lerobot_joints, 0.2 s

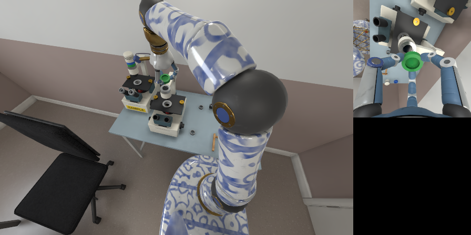R joints -45 15 -3 75 -7 78 56, 451 305 371, 24 3 -97, 94 -24 22, 40, tips 0 -27 146, 24 15 145, -25 15 146. Torso joints 464. Base. Camera 10 165 717, 55 11 -83, 19 -98 0
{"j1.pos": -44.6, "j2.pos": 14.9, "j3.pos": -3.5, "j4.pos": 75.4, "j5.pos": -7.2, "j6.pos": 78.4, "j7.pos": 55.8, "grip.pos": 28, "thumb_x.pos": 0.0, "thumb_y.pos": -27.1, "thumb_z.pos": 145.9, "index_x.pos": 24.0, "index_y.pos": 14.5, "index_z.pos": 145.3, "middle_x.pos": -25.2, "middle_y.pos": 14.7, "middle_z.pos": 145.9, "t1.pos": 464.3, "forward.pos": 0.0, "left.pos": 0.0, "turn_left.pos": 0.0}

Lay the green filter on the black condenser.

{"j1.pos": -44.7, "j2.pos": 15.2, "j3.pos": -3.4, "j4.pos": 76.3, "j5.pos": -7.1, "j6.pos": 77.6, "j7.pos": 55.8, "grip.pos": 18, "thumb_x.pos": 0.0, "thumb_y.pos": -3.2, "thumb_z.pos": 134.5, "index_x.pos": -5.1, "index_y.pos": -3.1, "index_z.pos": 128.0, "middle_x.pos": 6.7, "middle_y.pos": -2.5, "middle_z.pos": 127.9, "t1.pos": 464.3, "forward.pos": 0.1, "left.pos": 0.1, "turn_left.pos": 0.0}
